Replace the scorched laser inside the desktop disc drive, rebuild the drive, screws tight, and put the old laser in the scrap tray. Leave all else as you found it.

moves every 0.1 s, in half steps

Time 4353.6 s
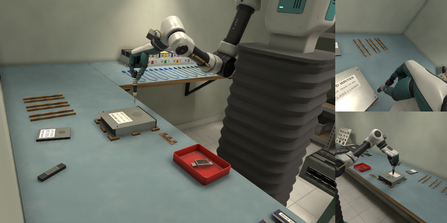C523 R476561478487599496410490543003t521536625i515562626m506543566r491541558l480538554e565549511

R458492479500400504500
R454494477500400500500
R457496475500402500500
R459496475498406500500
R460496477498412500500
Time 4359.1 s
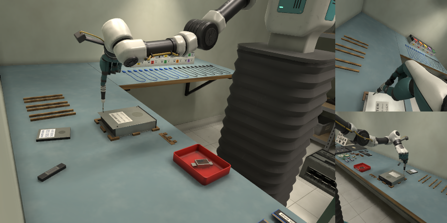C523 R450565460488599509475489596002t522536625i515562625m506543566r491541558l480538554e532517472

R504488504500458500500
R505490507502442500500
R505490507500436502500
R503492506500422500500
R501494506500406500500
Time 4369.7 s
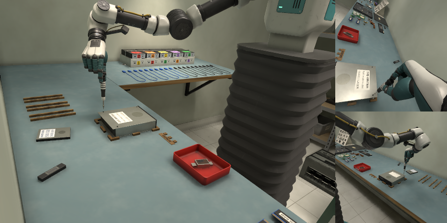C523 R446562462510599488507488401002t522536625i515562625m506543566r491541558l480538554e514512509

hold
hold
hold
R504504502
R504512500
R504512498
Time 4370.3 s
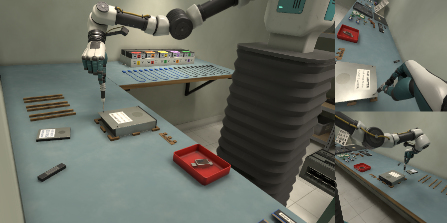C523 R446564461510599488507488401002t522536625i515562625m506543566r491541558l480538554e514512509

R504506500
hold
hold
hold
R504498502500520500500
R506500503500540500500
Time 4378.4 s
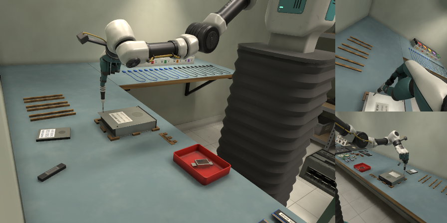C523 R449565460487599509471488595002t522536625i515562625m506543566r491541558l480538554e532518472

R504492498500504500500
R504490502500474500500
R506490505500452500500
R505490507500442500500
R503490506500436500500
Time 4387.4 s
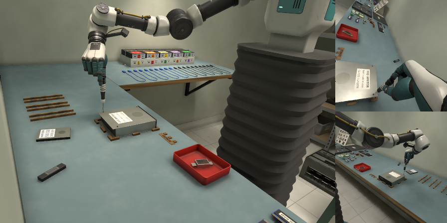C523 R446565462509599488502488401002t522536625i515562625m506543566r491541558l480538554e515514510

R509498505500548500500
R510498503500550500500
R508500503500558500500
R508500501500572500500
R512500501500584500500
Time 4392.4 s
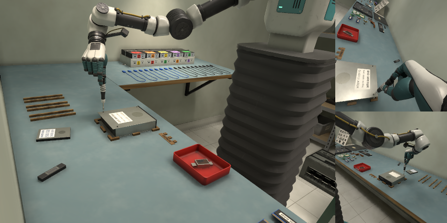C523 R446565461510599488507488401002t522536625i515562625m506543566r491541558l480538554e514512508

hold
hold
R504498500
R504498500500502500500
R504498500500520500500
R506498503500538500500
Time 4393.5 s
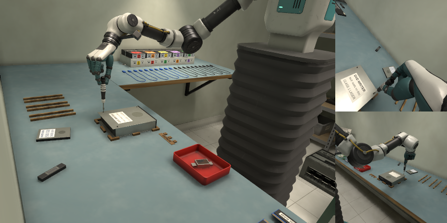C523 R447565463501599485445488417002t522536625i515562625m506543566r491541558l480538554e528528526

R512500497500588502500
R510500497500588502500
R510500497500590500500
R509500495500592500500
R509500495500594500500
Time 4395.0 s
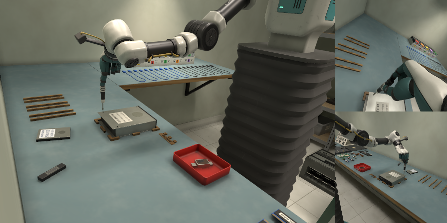C523 R450565460488599509474488596002t522536625i515562625m506543566r491541558l480538554e532518472

R504490500500500500500
R504490502500472500500
R506490505500450500500
R505488507500442502500
R505490507500434502500
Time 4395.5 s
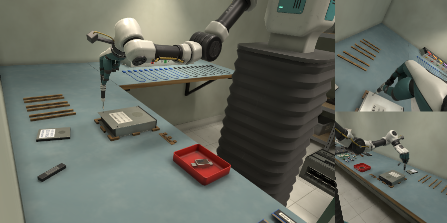C523 R450564461485599504443488581002t522536625i515562625m506543566r491541558l480538554e538528479

R501494506500418500500
R501496506502404500500
R499496508500394502500
R499494508500390502500
R497492506500396502500
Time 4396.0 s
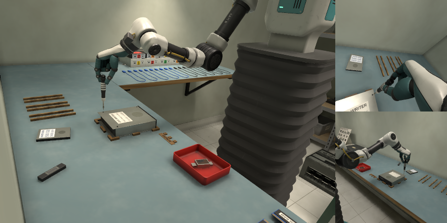C523 R449563462487599492401487505002t522536625i515562625m506543566r491541558l480538554e546541502

R496494504500404500500
R496496502498408500500
R496494500498410500500
R494494499498412498500
R494494499500412498500
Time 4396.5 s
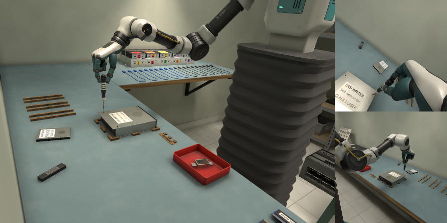C523 R448563462497599486429488431002t522536625i515562625m506543566r491541558l480538554e536535525

R494494499500412498500
R494494499498416498500
R494492497498426500500
R496492496498438500500
R498494496500444500500
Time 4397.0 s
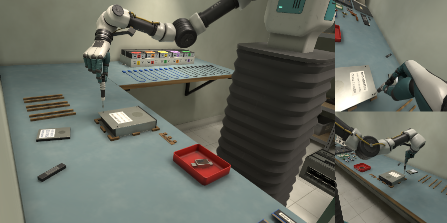C523 R446563462507599487487488402002t522536625i515562625m506543566r491541558l480538554e520521519

R500494498500448500500
R504494498500466500500
hold
R506496501500498500500
hold
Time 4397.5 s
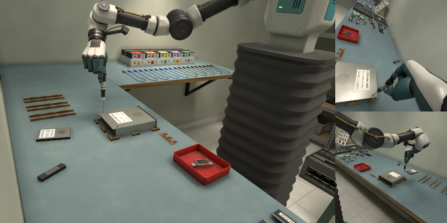C523 R446563462510599488507487401002t522536625i515562625m506543566r491541558l480538554e514513510

hold
R502502498
R502508498
R504510498500498500500
R504506500
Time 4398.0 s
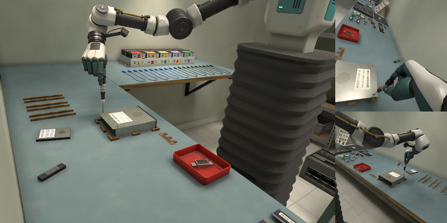C523 R446565461510599488508487401002t522536625i515562625m506543566r491541558l480538554e514512508

hold
hold
R506498503500520500500
R506498503500540500500
R509498505500550500500
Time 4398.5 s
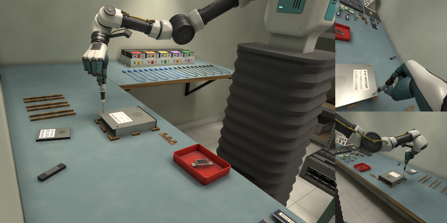C523 R446565462508599487490487401002t522536625i515562625m506543566r491541558l480538554e517517514

R510500503500550500500
R508500503500558500500
R508500501500574500500
R510500499500584500500
R512500497500588502500
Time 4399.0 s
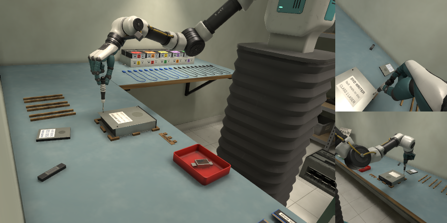C523 R447565463499599485435488425002t522536625i515562625m506543566r491541558l480538554e531531526

R510500497500588502500
R510500497500590500500
R508500497500592500500
R509500495502592500500
R509500493502598500500
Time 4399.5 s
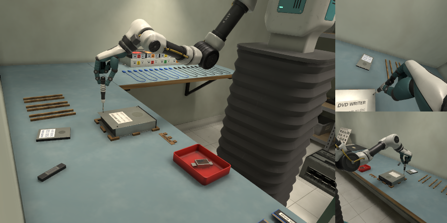C523 R449565462488599490401488497002t522536625i515562625m506543566r491541558l480538554e545541511

R509500493502608500500
R507500491502612500500
R505500489502610500500
R503500490502600500500
R503498492502582500500
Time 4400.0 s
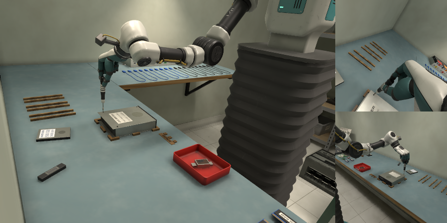C523 R449565461485599504439488578002t522536625i515562625m506543566r491541558l480538554e542532483

R502498496502566500500
R502500496500560500500
R504498496500552500500
R504494496500532498500
R504490500500506498500
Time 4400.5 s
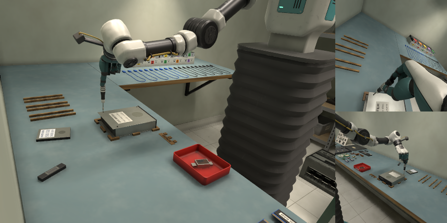C523 R449565460489599510475488596002t522536625i515562625m506543566r491541558l480538554e531516471

R504490502500476500500
R504490504500454500500
R505490507500442500500
R505490507500436502500
R503494506500422502500
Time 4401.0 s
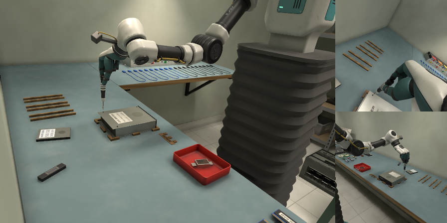C523 R450564461485599503434488574002t522536625i515562625m506543566r491541558l480538554e540530481

R501496506500408500500
R499494508500396500500
R497494508500390502500
R497494506500394502500
R498494504500402500500
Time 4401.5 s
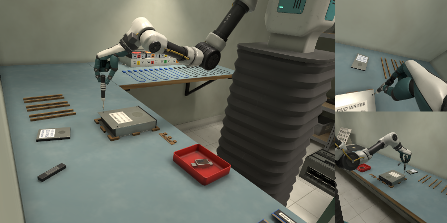C523 R449564462488599491401488491002t522536625i515562625m506543566r491541558l480538554e545541507

R496494502498408500500
R496494500498410500500
R496494500498412500500
R494494499498414498500
R494494499498414498500
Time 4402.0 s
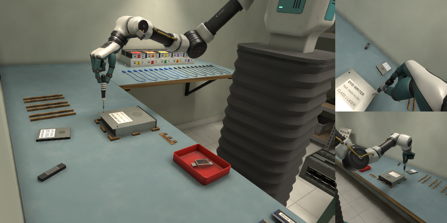C523 R448563462499599486438488423002t522536625i515562625m506543566r491541558l480538554e533533526

R494494499498412498500
R494494497498424500500
R496492496498436500500
R500494496500444500500
R500492498500446500500
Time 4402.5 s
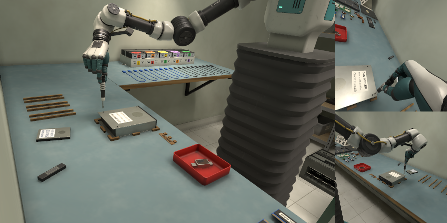C523 R446563462508599487495488401002t522536625i515562625m506543566r491541558l480538554e519519516

R502492498500462500500
R504494498500482500500
hold
hold
hold
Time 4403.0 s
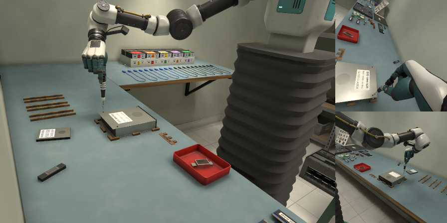C523 R446563462510599488507487401002t522536625i515562625m506543566r491541558l480538554e514513509

hold
R502502500
R502508498
R504510498
R504504500
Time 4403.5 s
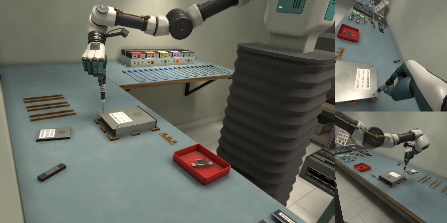C523 R446565461510599488507487401002t522536625i515562625m506543566r491541558l480538554e514512508

R504500502
hold
hold
hold
R504498500500518500500
R506498503500538500500
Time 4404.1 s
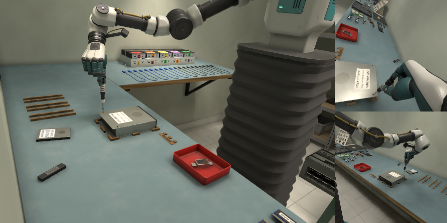C523 R446565461509599488503487401002t522536625i515562625m506543566r491541558l480538554e515514510

R509498505500546500500
R510498503500548500500
R508500503500556500500
R510500501500570500500
R512500501500582500500
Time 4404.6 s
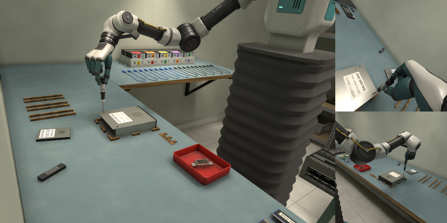C523 R447565463503599485455488412002t522536625i515562625m506543566r491541558l480538554e527528525

R512498499500588500500
R510498497500590500500
R511498495500590502500
R511498495500590502500
R509500495500592500500
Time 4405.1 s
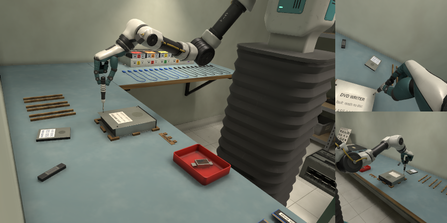C523 R449565462491599487405488471002t522536625i515562625m506543566r491541558l480538554e543540517

R509500495502596500500
R509500493502606500500
R507500491502610500500
R505498489502610500500
R505498491502602500500
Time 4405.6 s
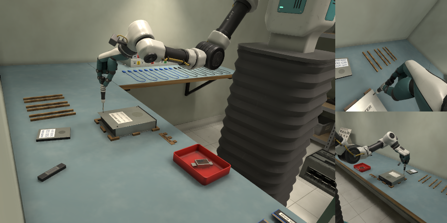C523 R449565461485599499420488559002t522536625i515562625m506543566r491541558l480538554e544536488

R503498492502586500500
R503498494502570500500
R503498494500560500500
R504498496500554500500
R504494498500532500500
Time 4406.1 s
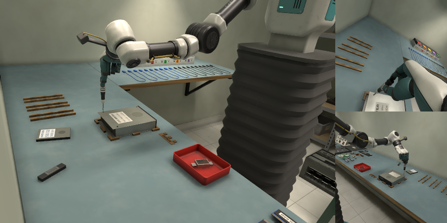C523 R449565460487599509471488595002t522536625i515562625m506543566r491541558l480538554e533518472

R504490500500504500500
R504490502500474500500
R503490506500452500500
R505490507500442500500
R503490506500434500500
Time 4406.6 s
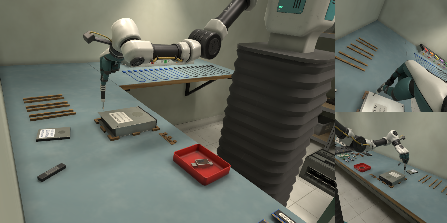C523 R450564461486599505450488586002t522536625i515562625m506543566r491541558l480538554e538527478

R501494506500418500500
R501496508500402500500
R501494508500394502500
R499494508500392502500
R497494506500396502500
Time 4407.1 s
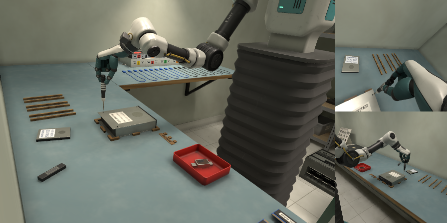C523 R449564462487599493402488517002t522536625i515562625m506543566r491541558l480538554e546541502

R496494504500400500500
R494494501498404500500
R494494499498410500500
R494494499498412500500
R494496499498412498500
